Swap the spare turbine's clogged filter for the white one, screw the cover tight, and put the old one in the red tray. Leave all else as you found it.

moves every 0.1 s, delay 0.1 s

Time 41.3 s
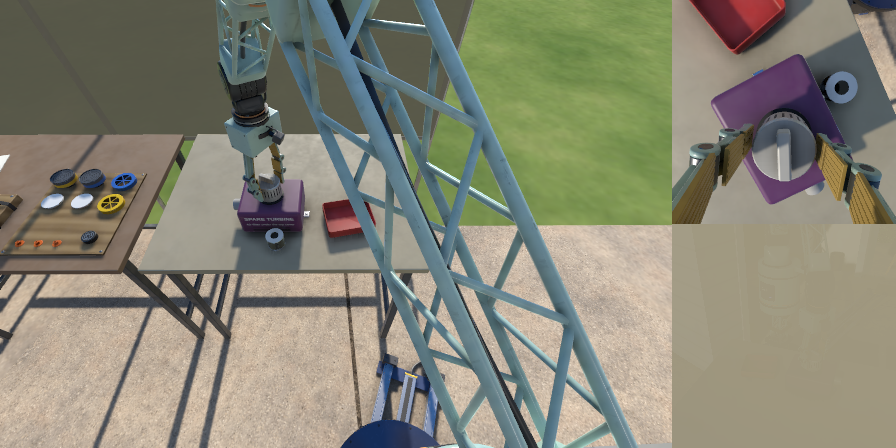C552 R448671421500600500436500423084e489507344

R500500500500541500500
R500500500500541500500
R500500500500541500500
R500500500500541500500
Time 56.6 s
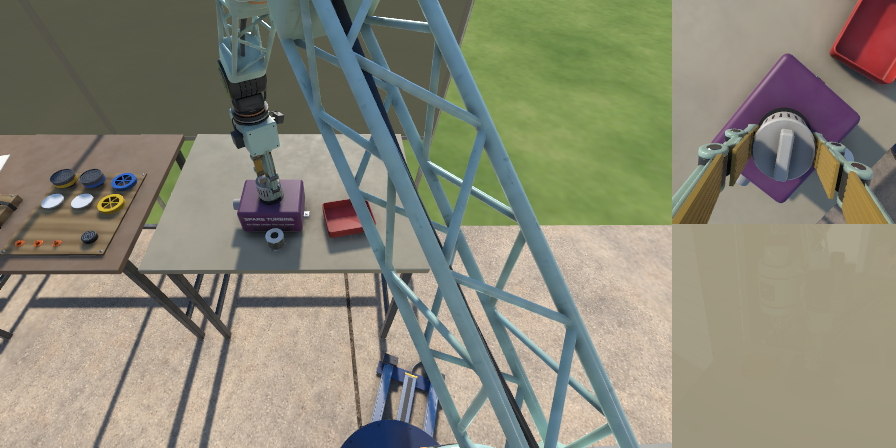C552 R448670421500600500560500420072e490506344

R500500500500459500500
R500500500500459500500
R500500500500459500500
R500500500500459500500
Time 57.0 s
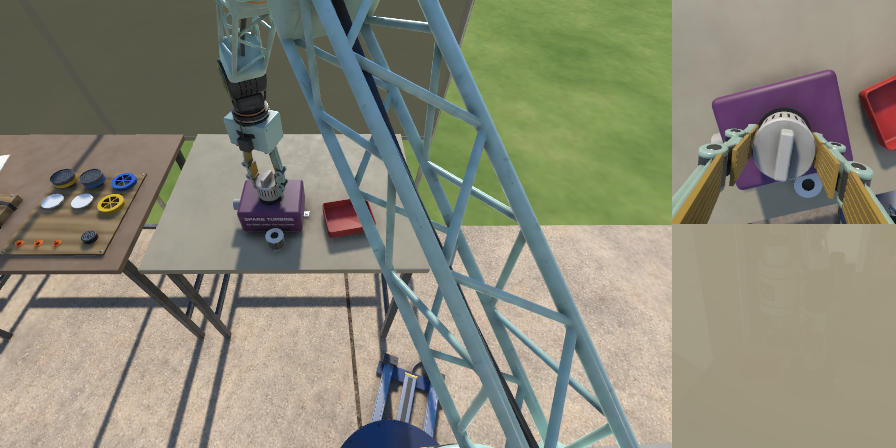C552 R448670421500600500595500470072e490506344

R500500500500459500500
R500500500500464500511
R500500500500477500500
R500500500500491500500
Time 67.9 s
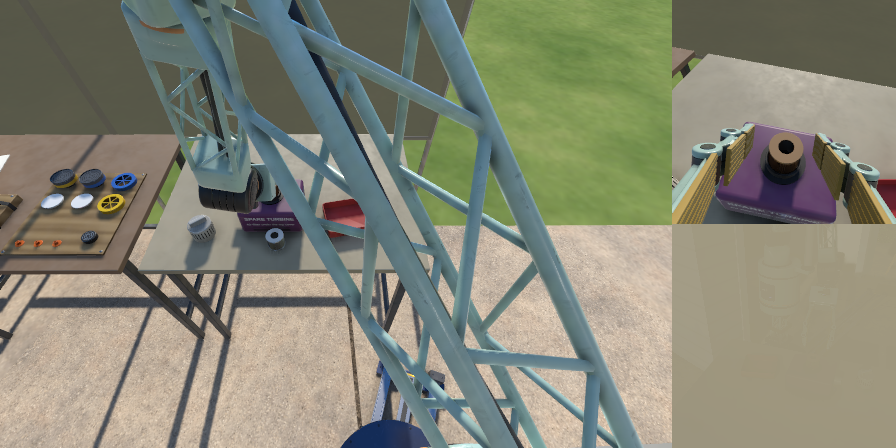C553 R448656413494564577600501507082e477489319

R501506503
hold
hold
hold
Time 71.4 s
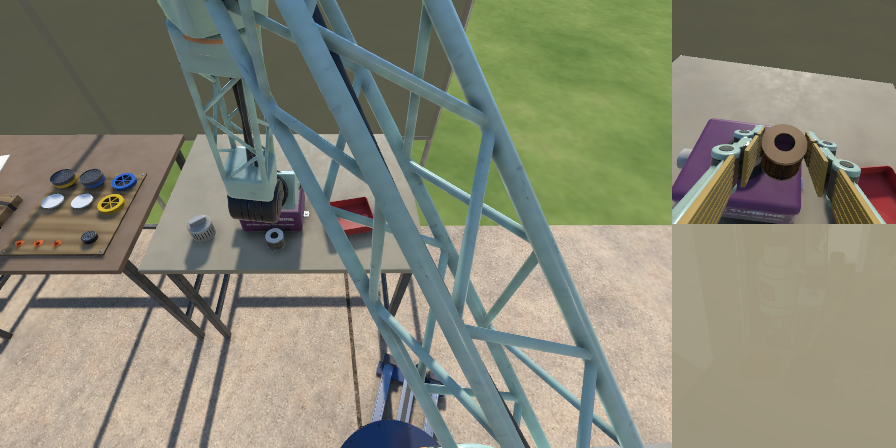C552 R466660412500562578600501499054e481492325

R559517474500509498500
R558517475500510498500
R556521481500510498500
R552526489500509498500
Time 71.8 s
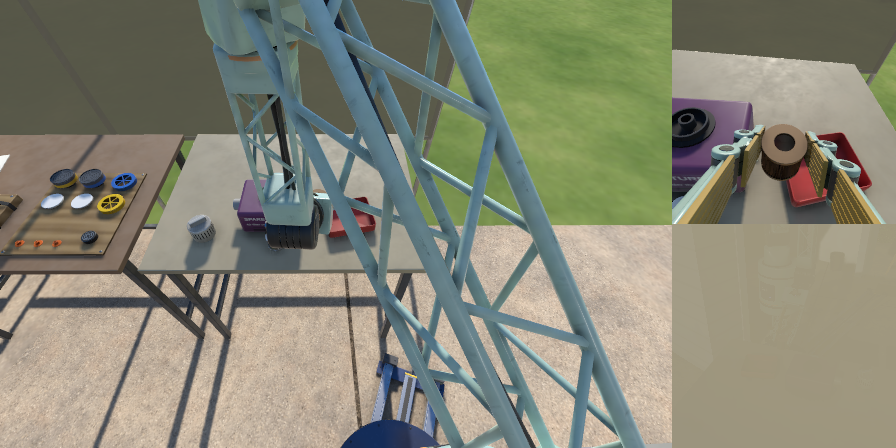C552 R490667401509562578599501488054e485496332

R538531502500506499500
R523531512
R512524515500502499500
R505514510
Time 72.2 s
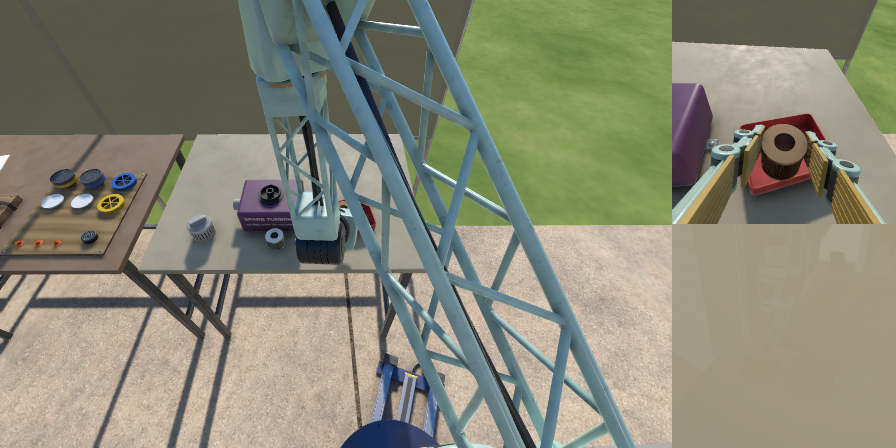C552 R507679401516562577598500480054e489509345

R501506504
hold
hold
hold
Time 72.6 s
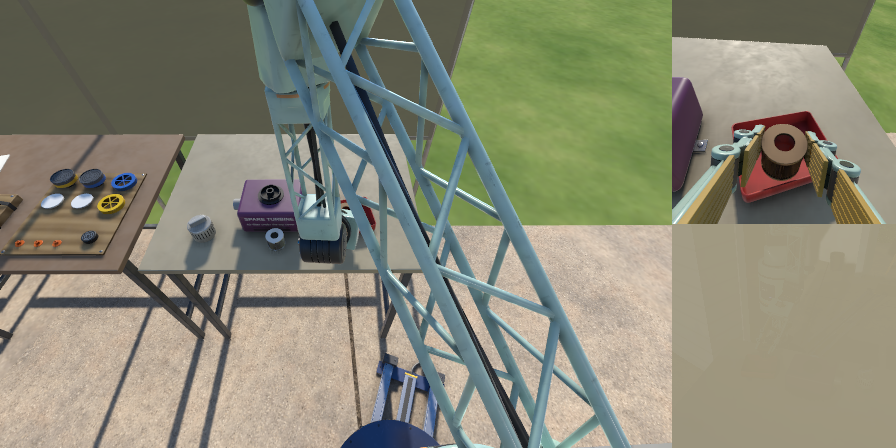C553 R508683403517562577598500479054e489513348

hold
R501502506
R503505512
R505512520
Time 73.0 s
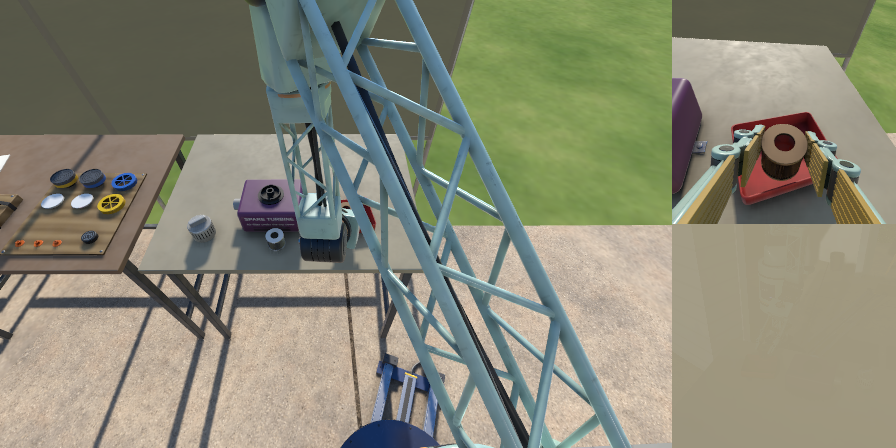C552 R509683405517562577598500479054e490513349

R505517523
R504522519
R503523510
R501520503
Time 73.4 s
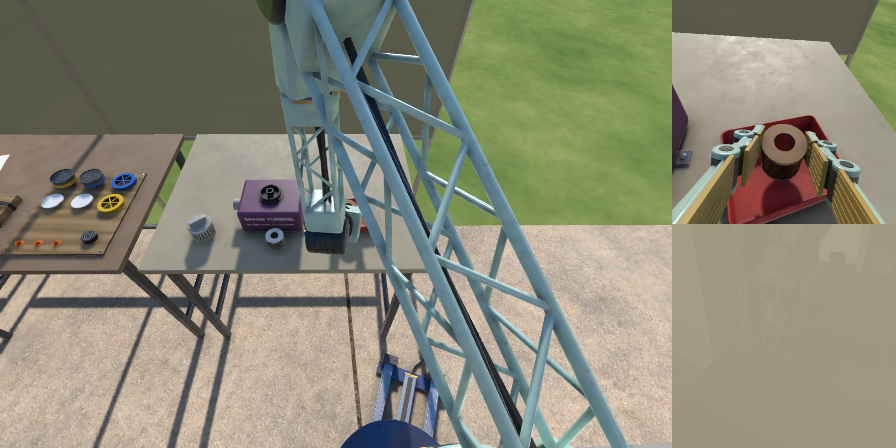C552 R511691413517562576598500479054e493519355

R500515501500500500517
R500508500
hold
hold
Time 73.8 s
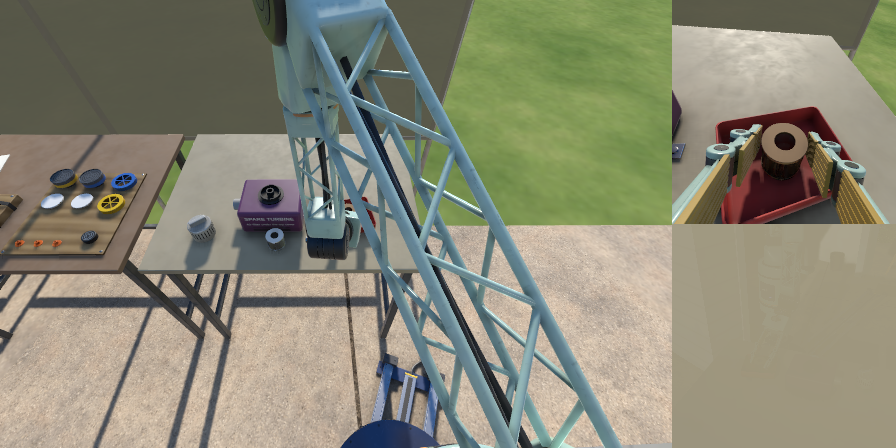C552 R511696414517562577598500479069e492526358

hold
hold
R500495499
R500488499
R499476499
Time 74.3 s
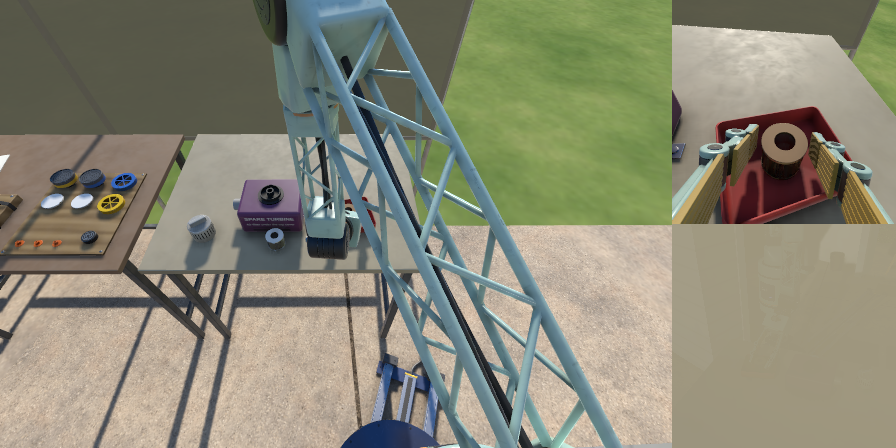C553 R511696414517562577598500479072e492526358

R497467499500499500500
R493461496
R488460493499498500503
R479463487499497500500
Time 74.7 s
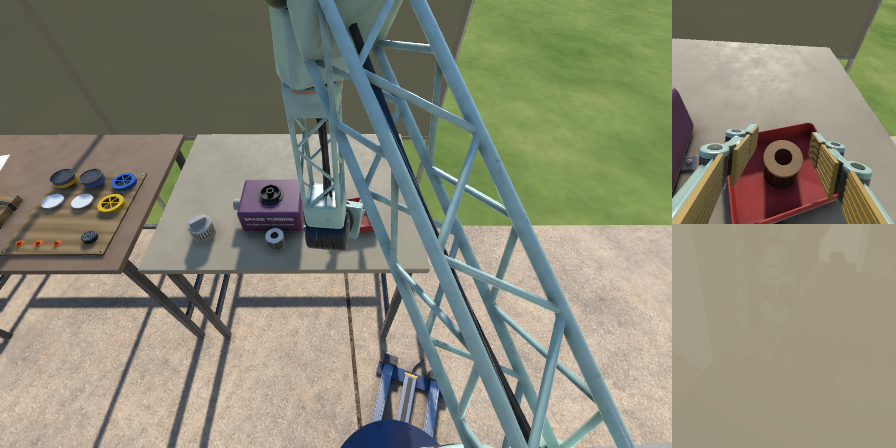C552 R509683413516562577598500480072e494513351

R471470480500495500504
R458481474500493500500
R451491470499492500500
R447498468499492500500
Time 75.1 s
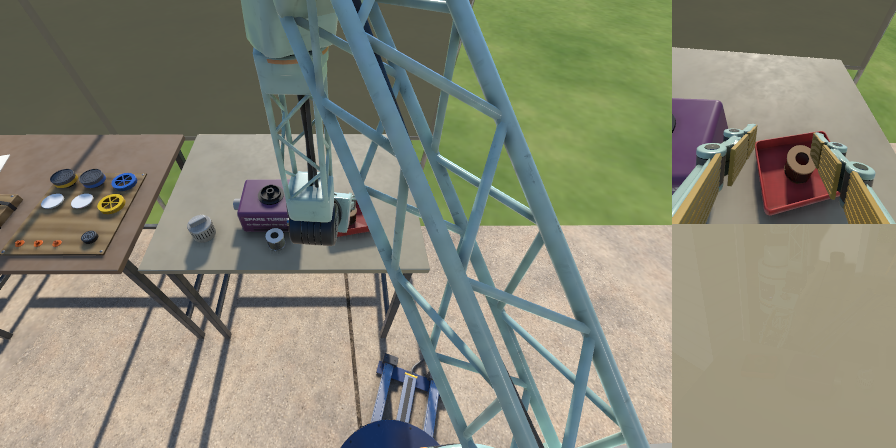C553 R494669403509563577599500489076e486498335

R446502467499491500504
R447504466499491500500
R447505467499491500500
R449511471499491501500
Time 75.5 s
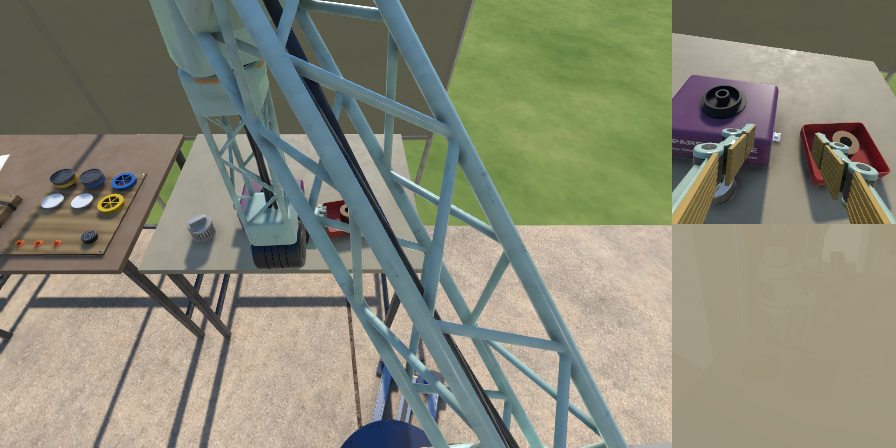C553 R474670391501563577600499499080e473498326

R453519479499491501500
R467526493499493501500
R481531504499496501503
R492526509499498501503
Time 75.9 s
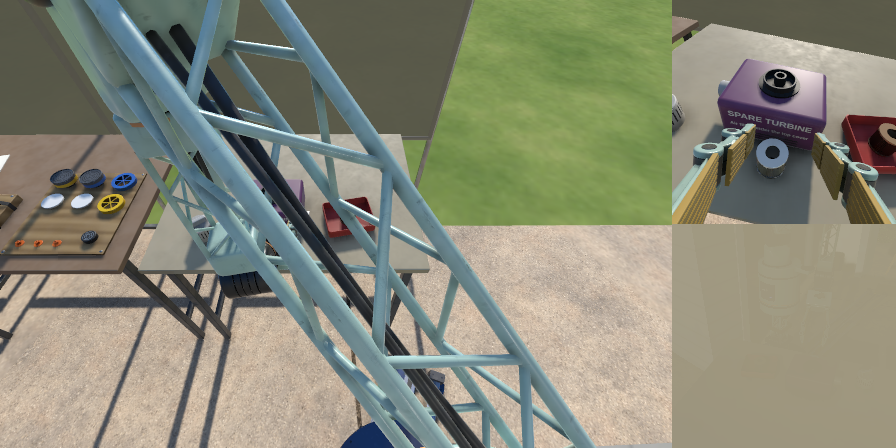C552 R455677382493564577600499510080e459505320

R497517507499499501503
R500507504
hold
R501500500500499500500
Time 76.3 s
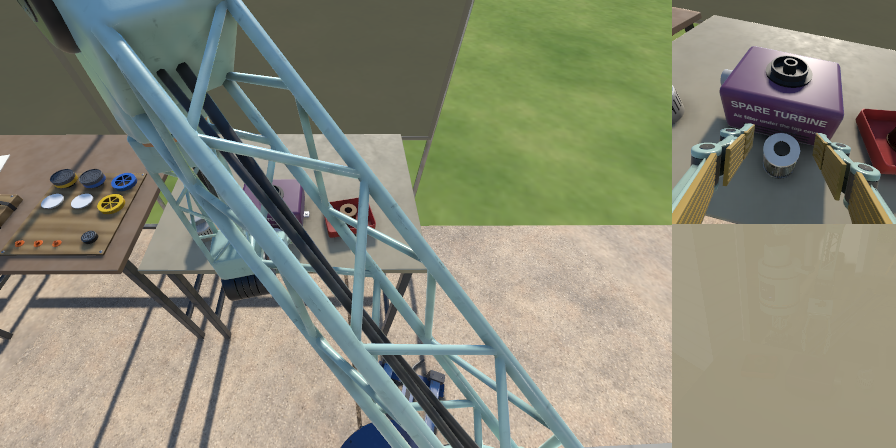C553 R453684385492564576599500511083e456512324

hold
hold
hold
R499505502500500500497
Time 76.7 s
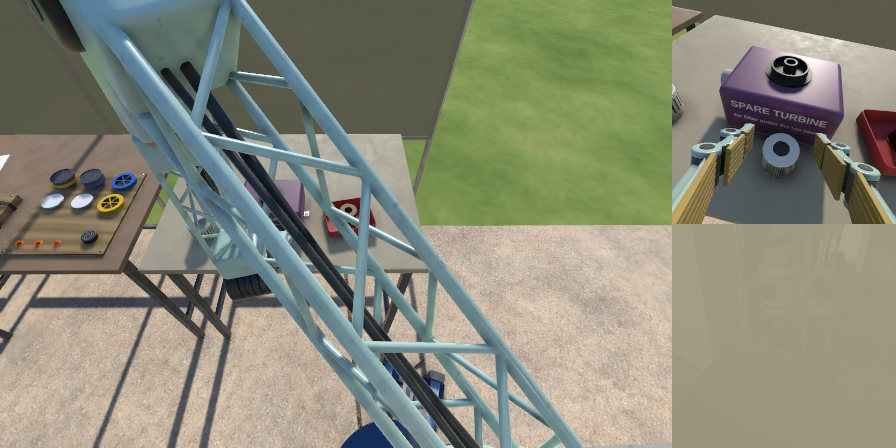C552 R453684385491564576599500512083e456512324

R499512504500500500491
R499520507
R500525509500500500493
R499522509
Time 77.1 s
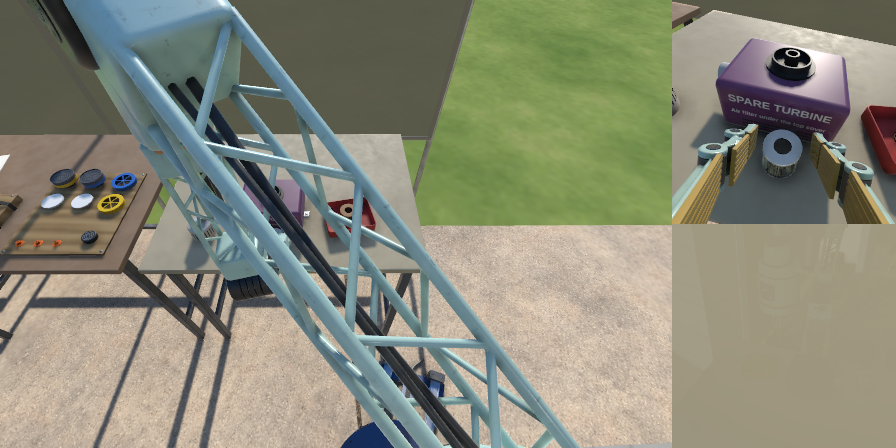C552 R453692387492564576599499511071e455520329

R499515506
R500506502
hold
hold
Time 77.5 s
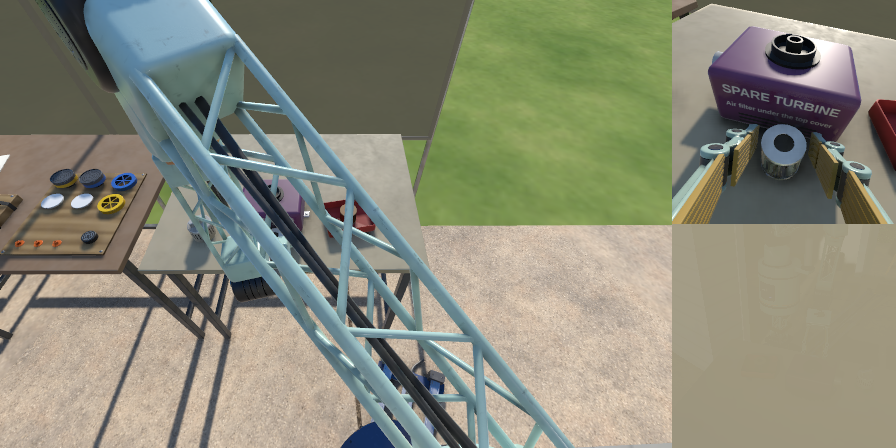C553 R453696389492564576599499511071e454524331

R500500500500500500481
hold
hold
hold
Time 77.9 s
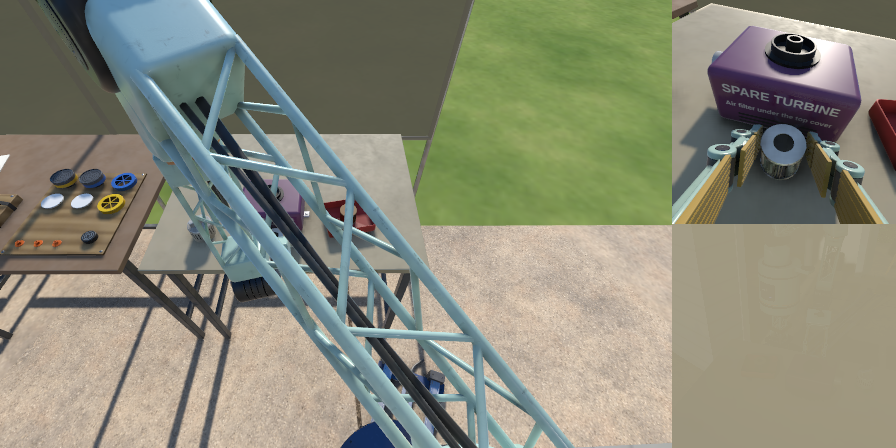C552 R453696389492564576599499511055e454524331

hold
hold
R500494500500500500495
R500487500
R500475500
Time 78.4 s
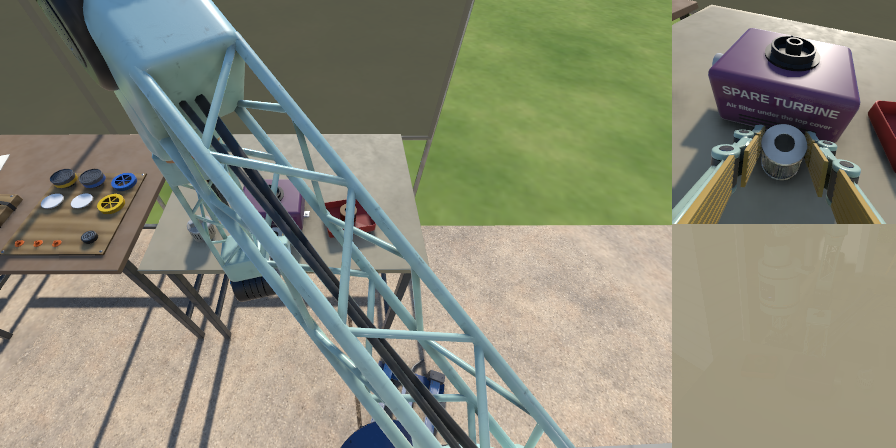C553 R453694389491564576599500512054e454523331

R500466500
R500458500499500500500
R500455500
R500455502
